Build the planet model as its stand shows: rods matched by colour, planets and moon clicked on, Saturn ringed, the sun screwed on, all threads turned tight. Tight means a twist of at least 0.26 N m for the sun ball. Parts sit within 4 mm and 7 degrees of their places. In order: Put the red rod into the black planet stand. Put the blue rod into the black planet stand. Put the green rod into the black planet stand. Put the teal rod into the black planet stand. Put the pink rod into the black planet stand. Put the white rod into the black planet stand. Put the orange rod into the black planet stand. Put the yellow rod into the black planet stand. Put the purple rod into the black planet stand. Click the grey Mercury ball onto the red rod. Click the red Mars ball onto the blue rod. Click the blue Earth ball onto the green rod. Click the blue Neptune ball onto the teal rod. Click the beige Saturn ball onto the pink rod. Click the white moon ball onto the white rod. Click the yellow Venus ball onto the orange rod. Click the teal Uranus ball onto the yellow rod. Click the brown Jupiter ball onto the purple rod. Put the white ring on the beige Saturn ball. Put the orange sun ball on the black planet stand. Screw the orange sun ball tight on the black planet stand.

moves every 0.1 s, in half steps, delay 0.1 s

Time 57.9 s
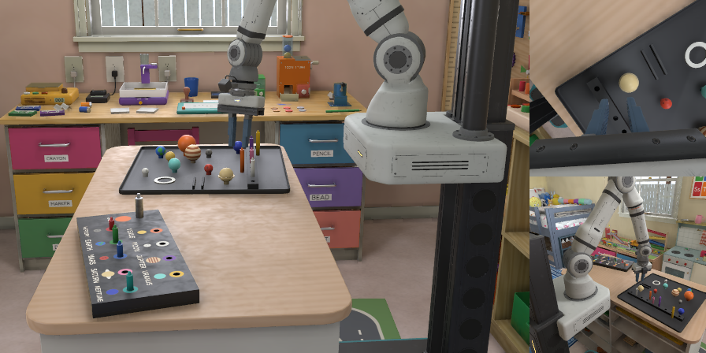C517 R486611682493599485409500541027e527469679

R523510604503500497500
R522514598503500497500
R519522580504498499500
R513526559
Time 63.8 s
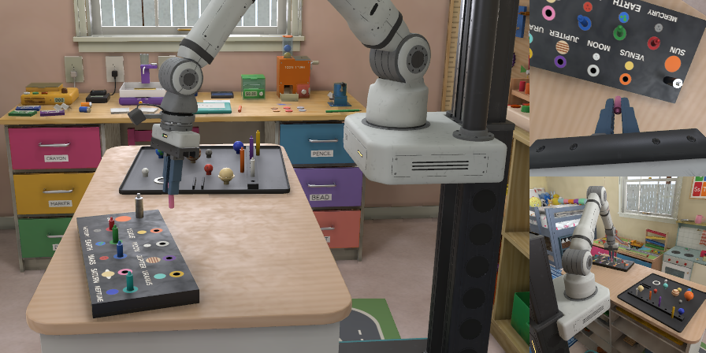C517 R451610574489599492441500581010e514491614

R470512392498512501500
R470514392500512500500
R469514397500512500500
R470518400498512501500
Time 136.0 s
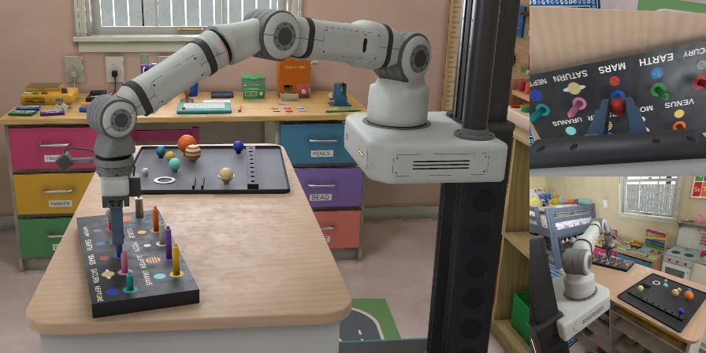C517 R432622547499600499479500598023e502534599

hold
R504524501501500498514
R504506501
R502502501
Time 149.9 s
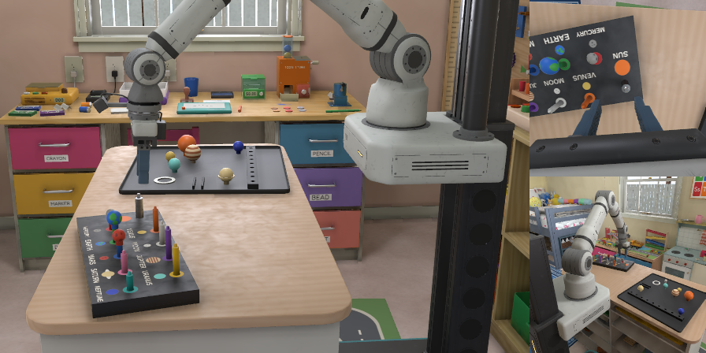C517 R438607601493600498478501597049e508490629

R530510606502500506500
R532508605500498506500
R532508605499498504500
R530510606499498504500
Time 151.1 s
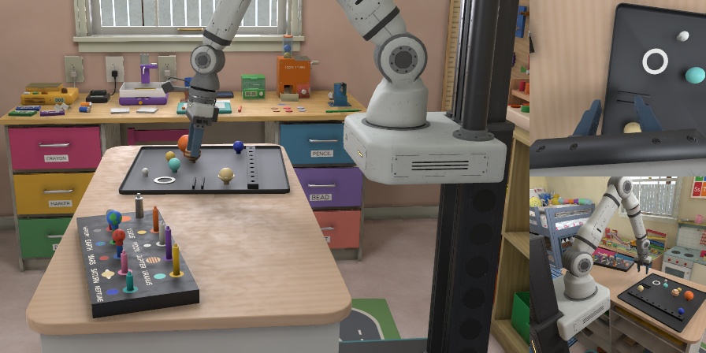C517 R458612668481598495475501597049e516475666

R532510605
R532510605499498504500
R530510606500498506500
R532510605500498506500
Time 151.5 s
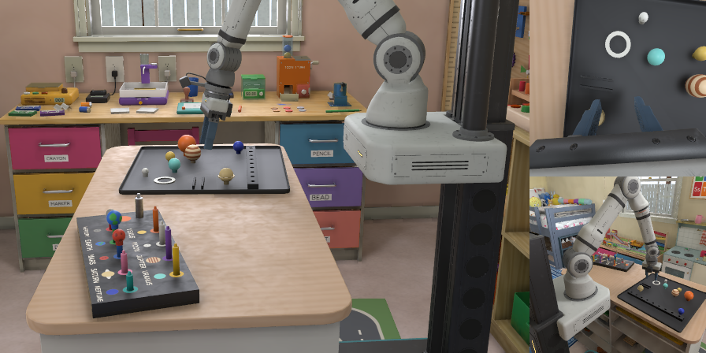C517 R465613693476597493474500597049e519475680

R531510603499498504500
R531510603499498504500
R531510603500498506500
R532510605502498506500
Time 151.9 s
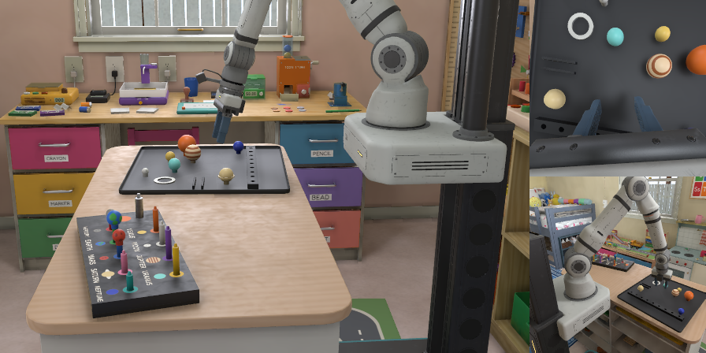C517 R472615715473596492473500596049e523477694

R532512605502498506500
R531514603499498504500
R528514600499498504500
R526518592499500504500
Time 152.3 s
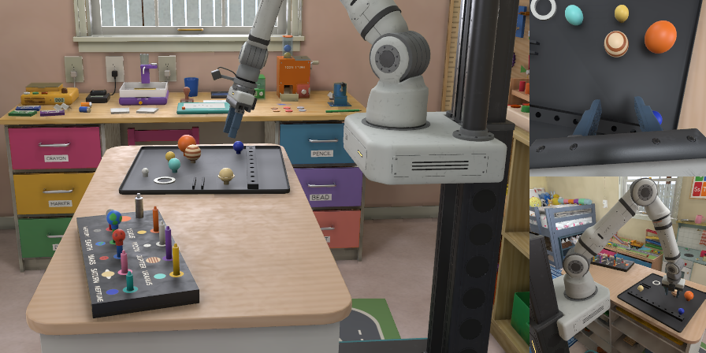C517 R478617737469595491472500596049e528481708

R522520575499500504500
R517522558
R509522535501500502500
R505518517
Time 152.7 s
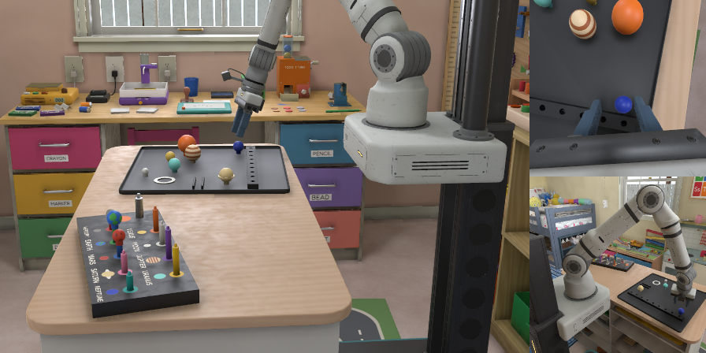C517 R481621747467594490472500596049e530487717

R502512506
hold
R500502500
hold
R500504500
R500516500500498500500
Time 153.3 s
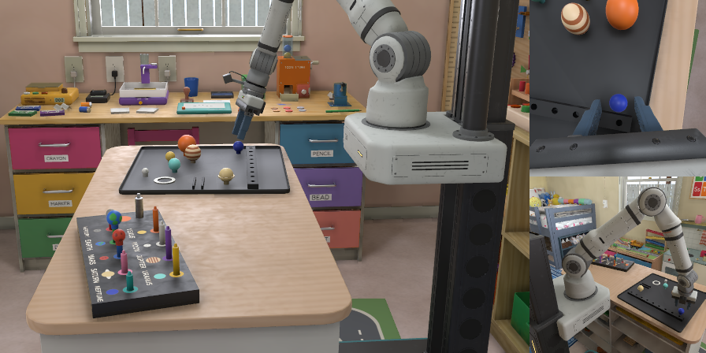C517 R482622748467594491472500596049e530488718

R500530500
R500540500
R500542500
R501532498
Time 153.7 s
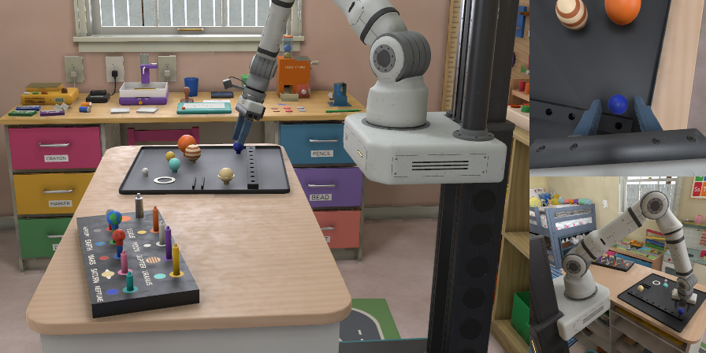C517 R481629748468594490471500596049e528493721

R500520500500500500460
R500510500500500500460
R500504500500502500460
R500502500500502500460
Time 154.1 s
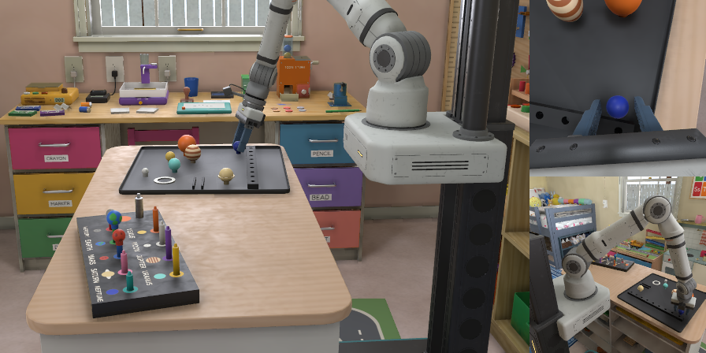C517 R481632748468594490471500596038e527495722

R500500500500500500463
hold
R500502500
hold
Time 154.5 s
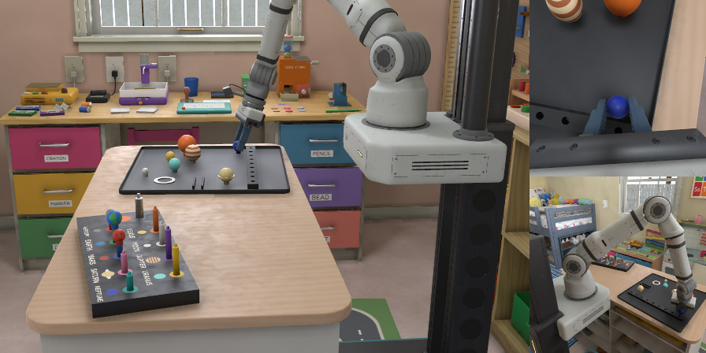C517 R481632748468594490471500596031e527494722

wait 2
R500500500
R502492499
R501480496
R497462482500498500500
R494450462500494500500
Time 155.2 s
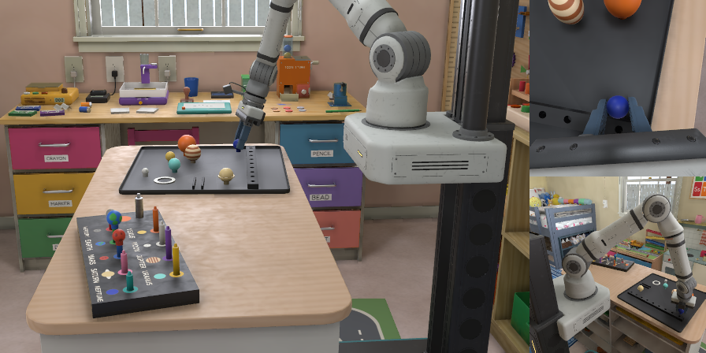C517 R481629747467594490471500596031e528491719

R491450434500490500500
R487460412500486500500
R483472397500484500500
R482482393498482501500
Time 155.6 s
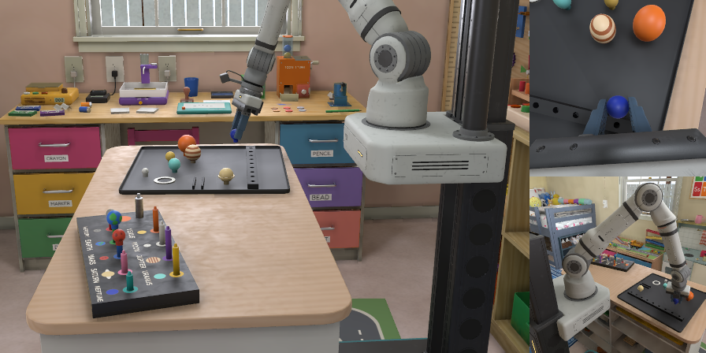C517 R478618730468594488462499593031e528481707

R484490392498482501500
R484494392500482500500
R484496391500482500500
R484498391498482501500
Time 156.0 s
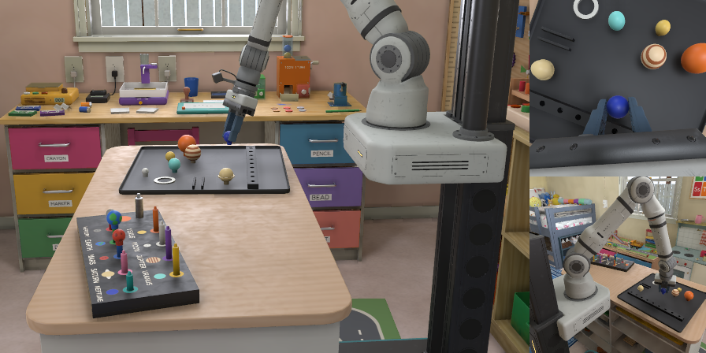C517 R475616710470594484452499588031e524477695

R484498391498484501500
R482496393500484500500
R484496391500482500500
R484498391498482501500
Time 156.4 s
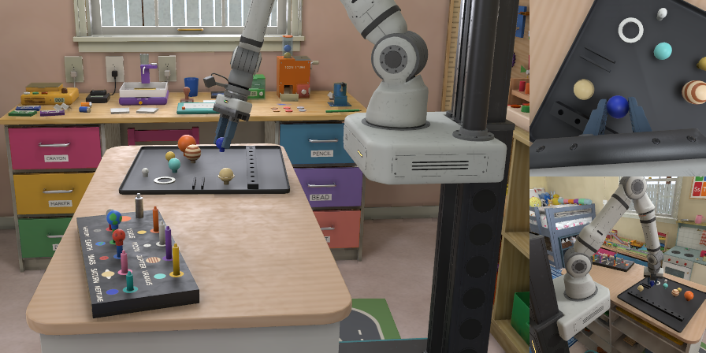C517 R471615687473594481441499581031e520475682

R484498392498482501500
R484496392498482501500
R484496392500482500500
R482496393500484500500
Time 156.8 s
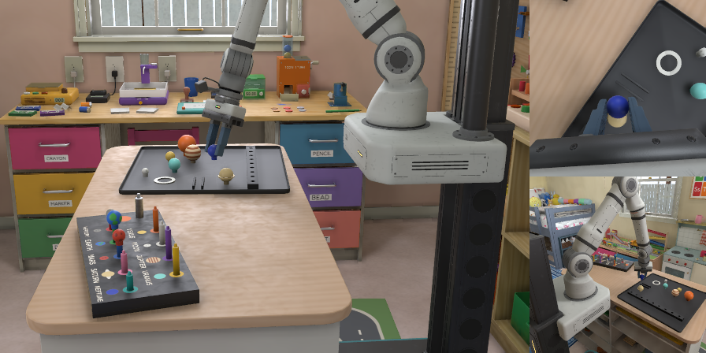C517 R468614663475594477431500573031e518474668

R482498393498484501500
R484498392498482501500
R484496392498482501500
R484496391500482500500
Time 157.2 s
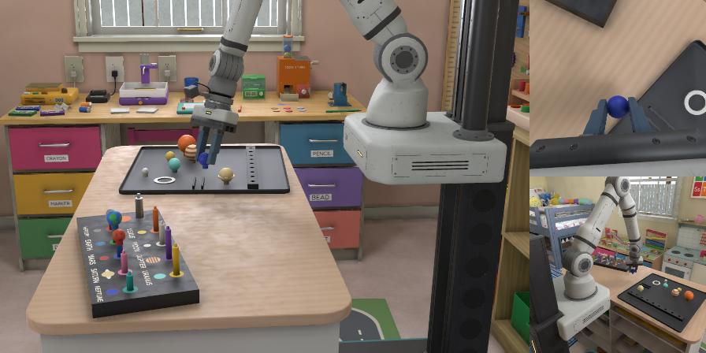C517 R463612638479594474422500562031e516475655

R484496391500482500500
R484496392498484501500
R485496394498484501500
R484496392498482501500
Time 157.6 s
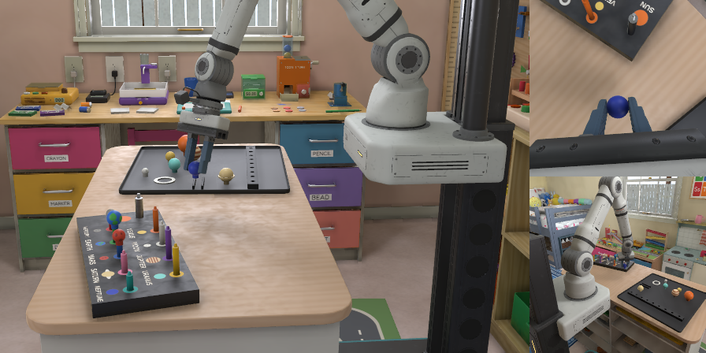C517 R460611615482594471414500552031e516477643

R484496392500482500500
R484498392500484500500
R482496393498484501500
R484496392498482501500
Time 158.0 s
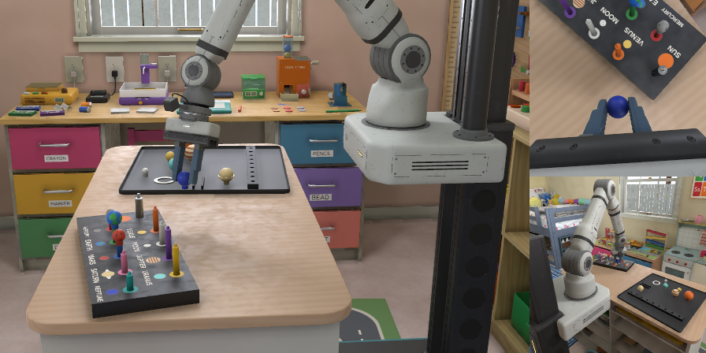C517 R456610592486594469409500541031e515481631

R484496392498482501500
R484496392500482500500
R484496392500482500500
R484496392498484501500
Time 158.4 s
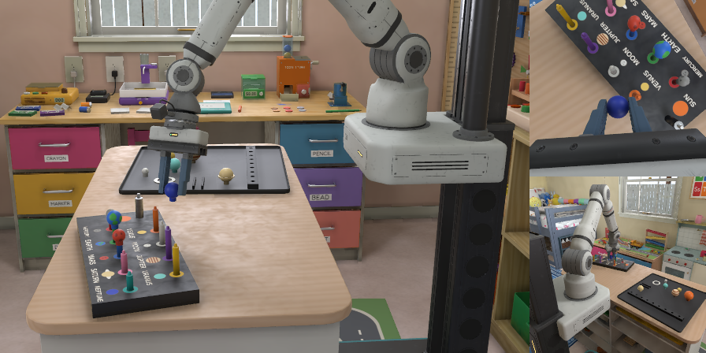C517 R452609569490594468404500528031e514488620

R484496392498484501500
R484496392498482501500
R484496392500482500500
R482498393500484500500
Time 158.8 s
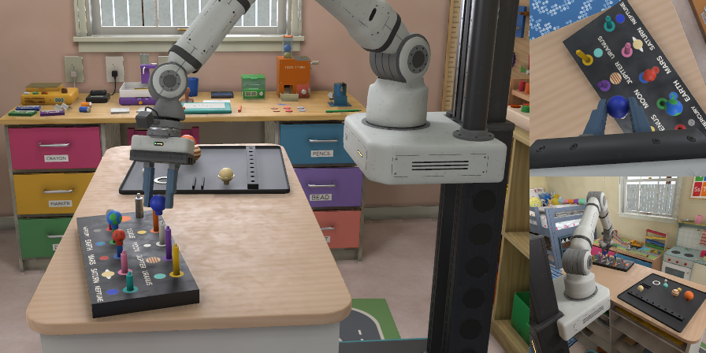C517 R449608549494594467401500517031e512498609

R483502395498484501500
R485506394498482501500
R486512398498484501500
R486520407498486501500
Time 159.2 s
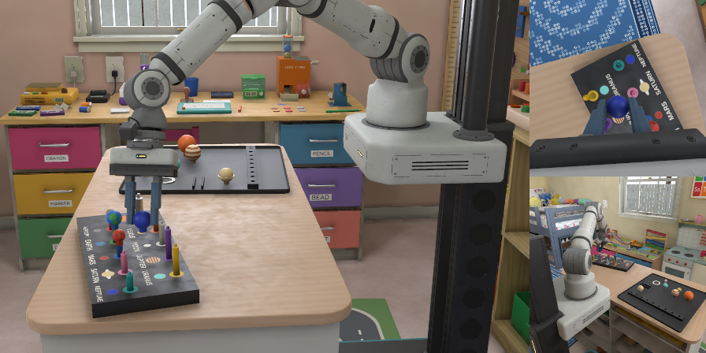C517 R446608526499594466400500504031e510515598

R487530429498490501500
R490536453498492501500
R495532474
R499524490
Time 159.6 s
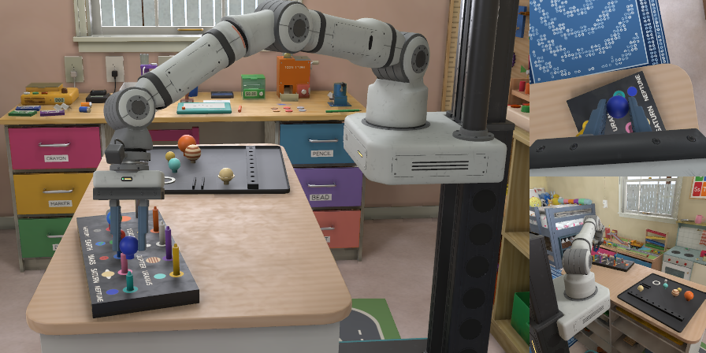C517 R443614513501594466400501497031e508533592

hold
hold
hold
R500506500
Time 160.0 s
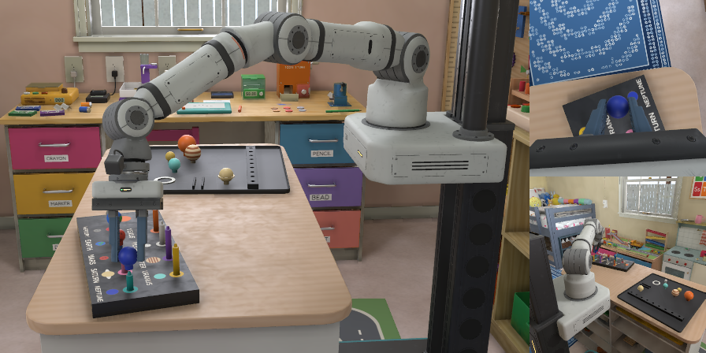C517 R443616512501594465400500497031e508534592

R500508500
R500510500
R500508500
R501510502
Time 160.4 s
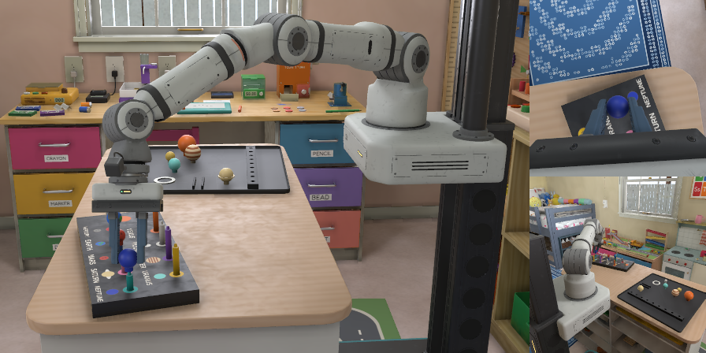C517 R443618512501594465400500497031e508535592

R500512500
R500520500
R500526500
R502534501
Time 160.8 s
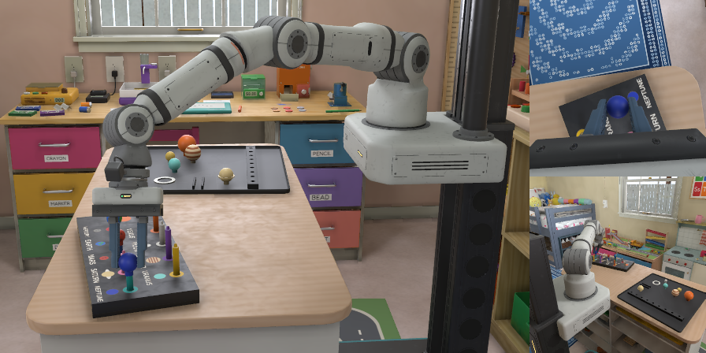C517 R443620512501594465400500497031e508537591

R500542500
R500544500
hold
hold
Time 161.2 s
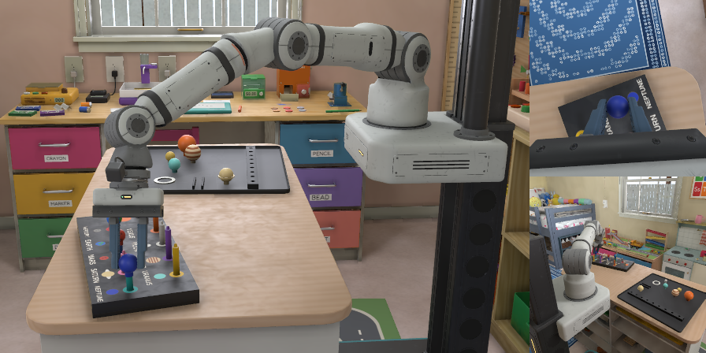C517 R443620512501593464400500497031e508538592

R502524501504500501514
R502506501
R502502501
hold
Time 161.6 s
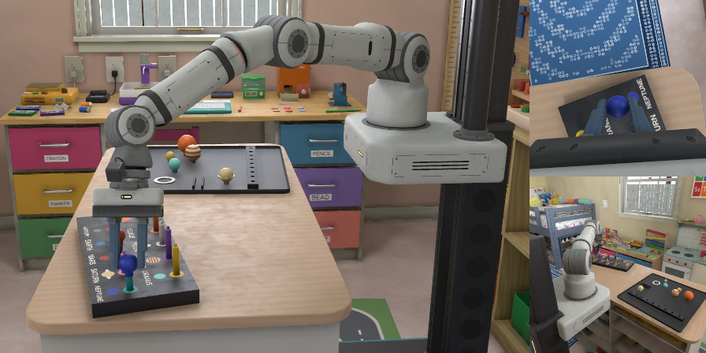C517 R443619512501594465400500497031e508536592

R501502502502500499500
hold
R500492500
R501478502
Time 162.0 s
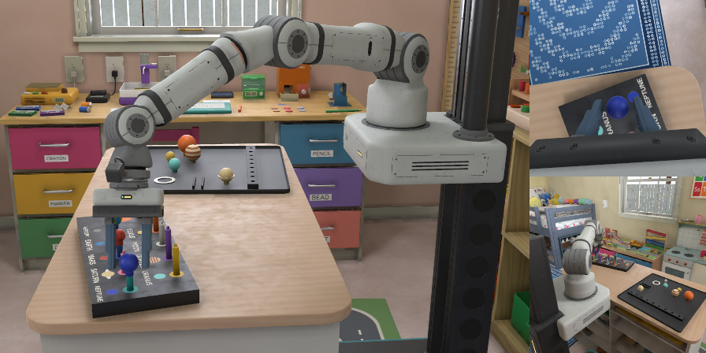C517 R443620512501594466400500497045e508536591

R501464504
R504460514502498499500
R508464537502496499500
R512470563502496501514
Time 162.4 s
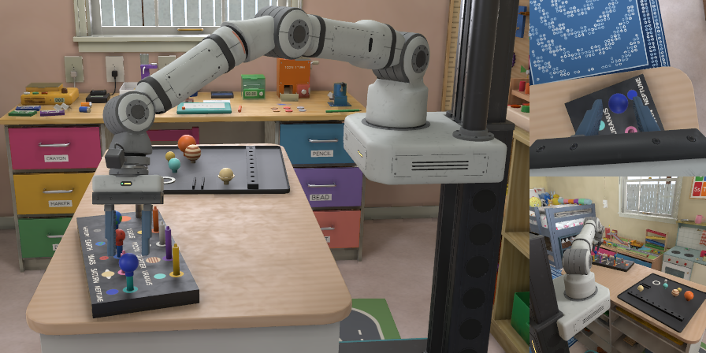C517 R444612514501594466400500496045e509526594

R519480588504494501500
R523490602506492500500
R522500608506492498500
R520502608506492498500
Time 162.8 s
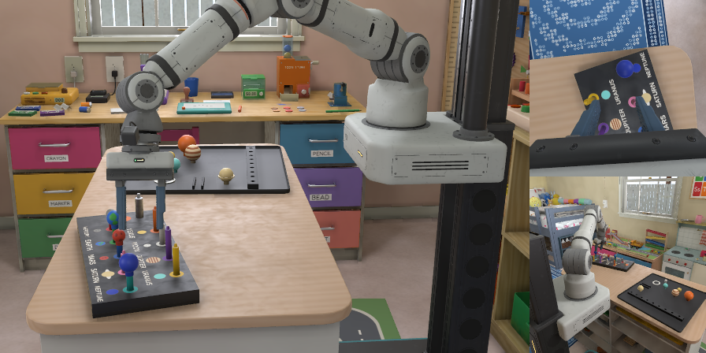C517 R448608536502595469400500491059e510507603

R522506608506490500500
R522506608506490500500
R522508608506492500500
R522508608506492500500
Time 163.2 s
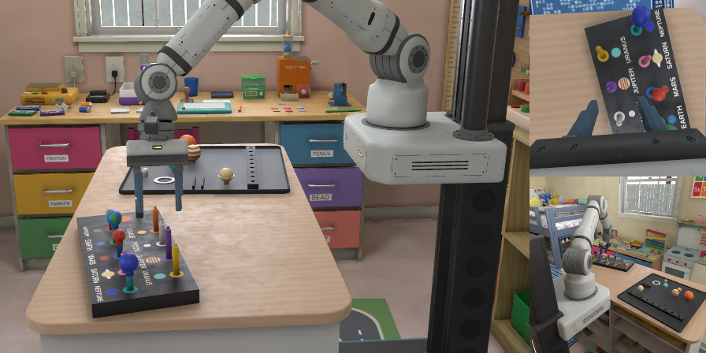C517 R453609559504596473401500485059e512495613

R522508608506492500500
R522506608506492500500
R520506608506492500500
R522508608506490500500
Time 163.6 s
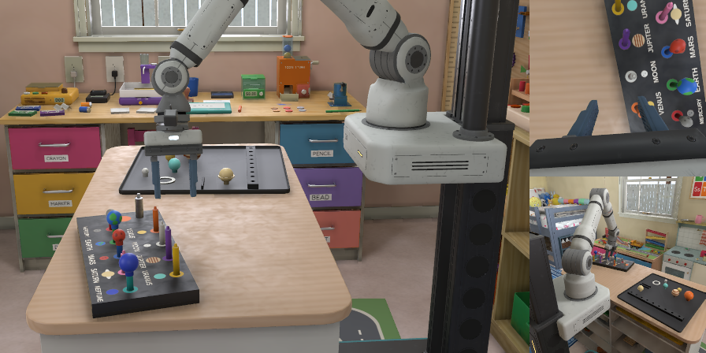C517 R457610579504597477402500480059e513487624

R522508606506490500500
R522508606506492500500
R520506606507492502500
R520506608507492502500
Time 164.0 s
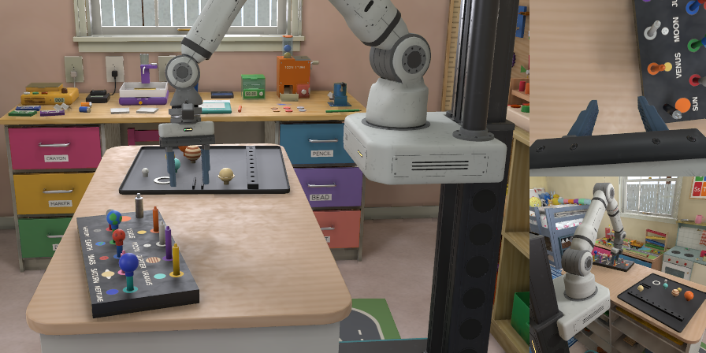C517 R462611602505598481404500473059e513481634

R522508608506492500500
R522508608506492500500
R522508608507492502500
R520506606507492502500
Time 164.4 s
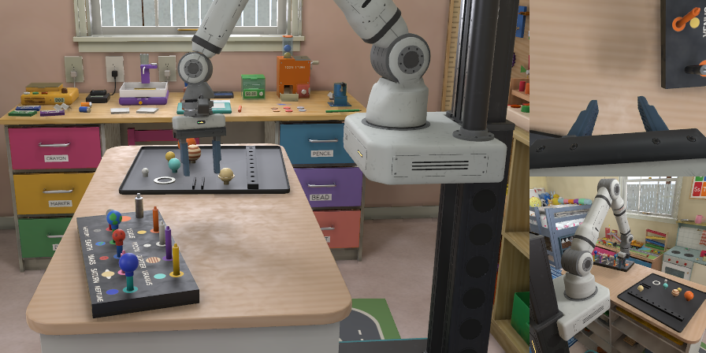C517 R467612625505599485405500467059e514477646

R522506606506492500500
R520508608506492500500
R520510608505492503500
R522512606505492503500
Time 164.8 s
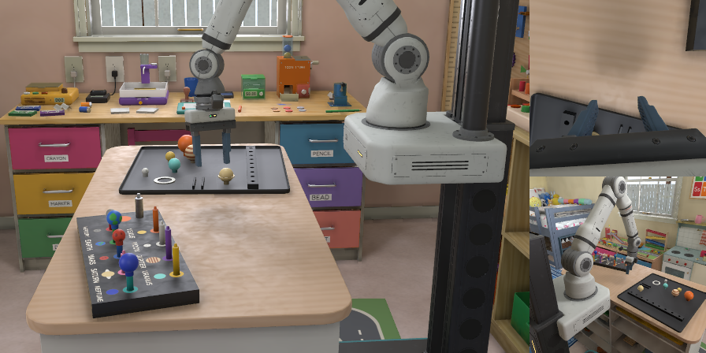C517 R471613648505599489408500462059e515475657

R520518600507492502500
R518522591507492502500
R515528573504494501500
R510530555502496501500
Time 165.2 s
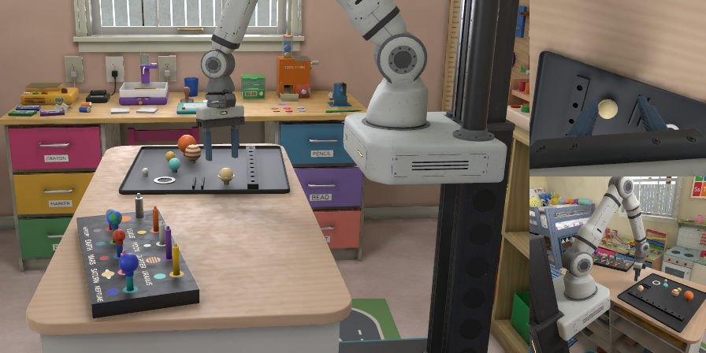C517 R476617668503600493410500456059e514477668

R504528532
R502522514
R501512504502500499500
R500506500
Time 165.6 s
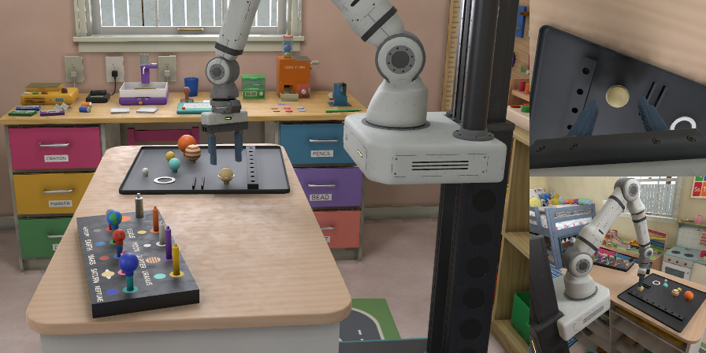C517 R477622674503600493411500455059e512479671

hold
hold
hold
hold
R502518499
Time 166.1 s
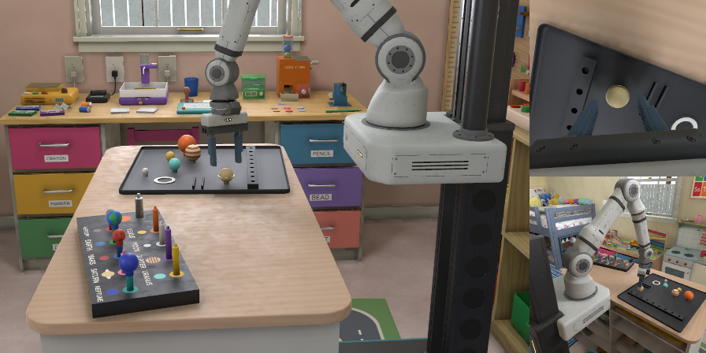C517 R476622674503600494411500455059e512479671

R502534499500498500500
R500546500
R500546500
R500536500
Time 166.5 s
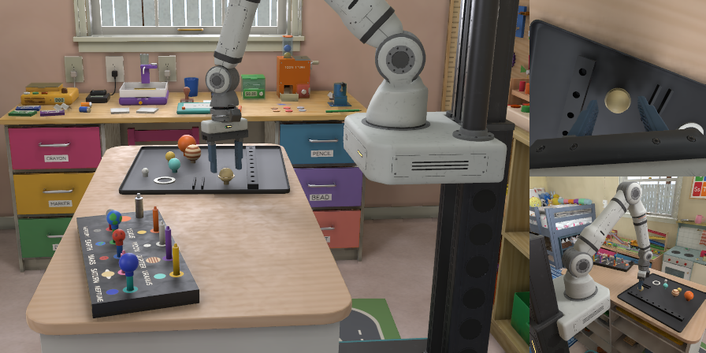C517 R477629674503600494411500455059e506485671

R500522500500500500460
R500510500500502500460
R500504500500502500460
R500500500500500500460
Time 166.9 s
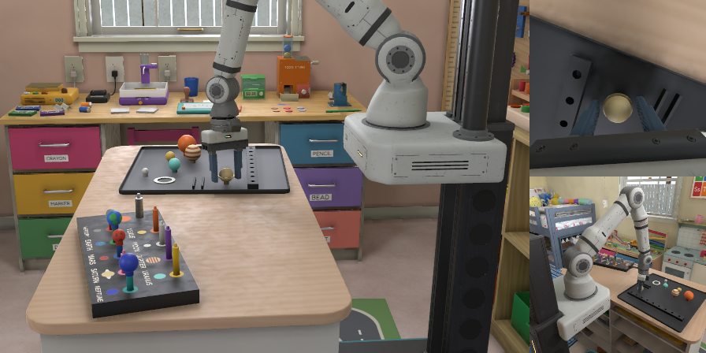C517 R477633674503600494411500455042e505487672

R500500500500500500460
R500502500500500500490
R500502500500500500490
R500502500500500500490
hold
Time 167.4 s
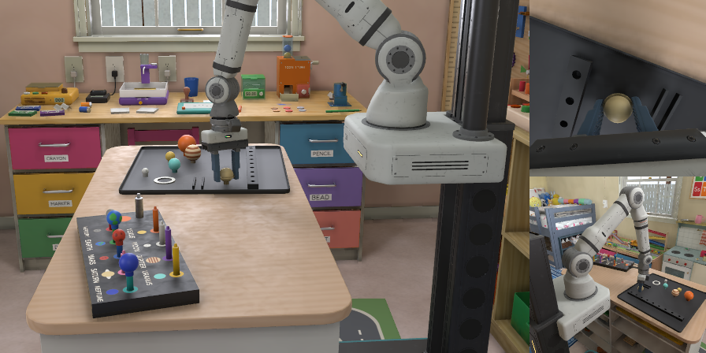C517 R477632674503600494411500455041e505487672

hold
R500500500
R500490500
R501478496
R496464478500506500500
R488454456500512500500
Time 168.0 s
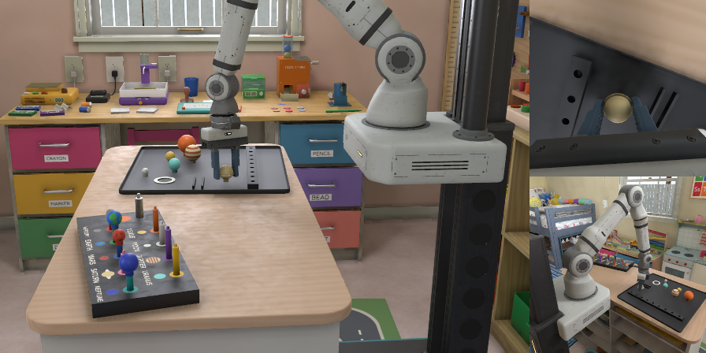C517 R476628672503600494410500457041e508484670

R481456428500518500500
R478464409500524500500
R473474397500526500500
R473480396498526501500
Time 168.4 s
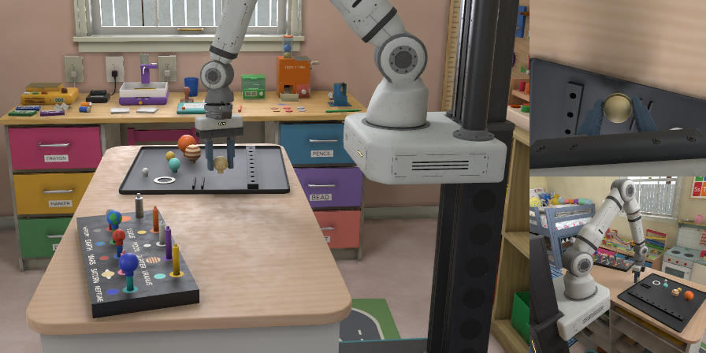C517 R471619654502600494404500472041e512479658

R472486394498528501500
R472488394498528501500
R472490394500528500500
R472490394500528500500
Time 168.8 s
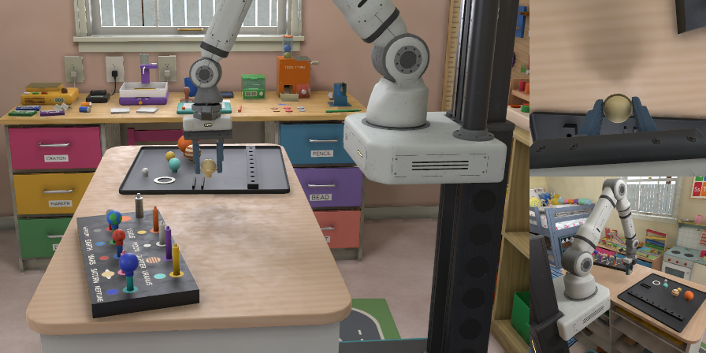C517 R466616634501600493401500489041e512479645

R472490394498528501500
R472490394498528501500
R472490394498528501500
R472490394500528500500
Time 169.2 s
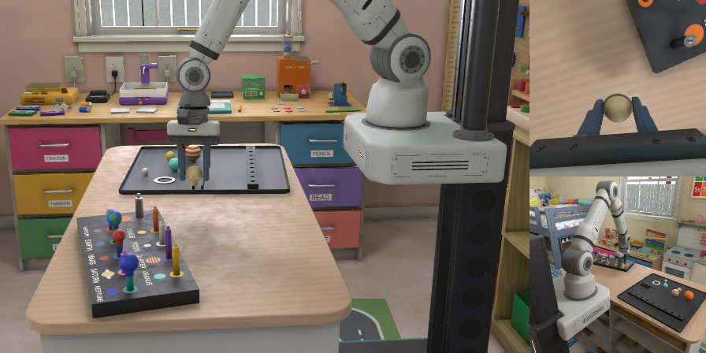C517 R459614609499600493401500512041e513483633

R472490394500528500500
R473490396498528501500
R473490396498528501500
R472490394498528501500
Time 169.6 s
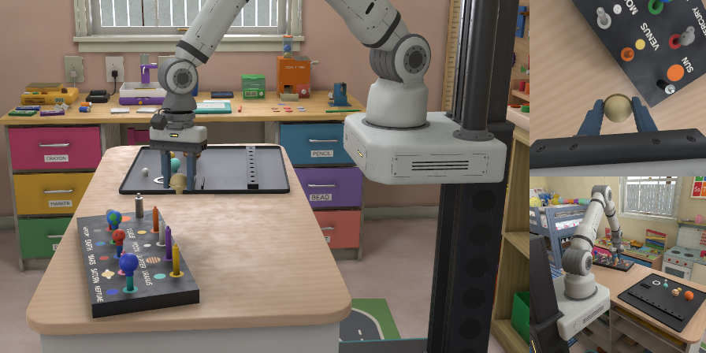C517 R453611587498600494405500532041e512488621

R472490394500528500500
R474490393500526500500
R474490393498526501500
R472492394498528501500
